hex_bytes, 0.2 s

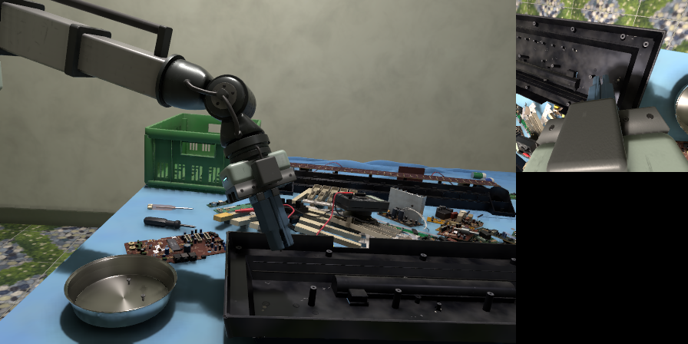R 50 232 497, 40 85 -35, -86 22 -46, 5. Camera 342, 2 26 97, 100 -8 0

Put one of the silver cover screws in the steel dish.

74DA9C6F87CA8246DEFFF
